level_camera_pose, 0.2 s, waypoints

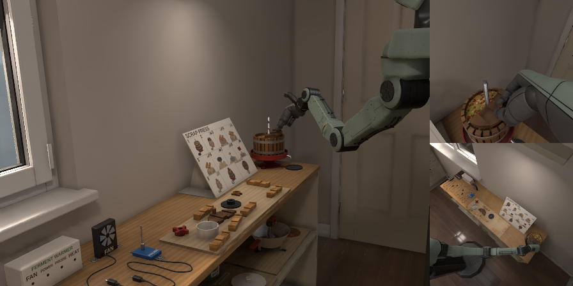R 306 407 2083, -56 82 10, 13 -4 99, 0, tips 20 43 148, 22 69 150, 8 54 75, -14 52 67. Camera 1408, -1 22 98, 100 4 0
R576602771444582510513496599000t500500500i500500500m500500500r500500500

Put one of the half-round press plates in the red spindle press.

R576602770444583504514504599000t503515495i503484494m500500501
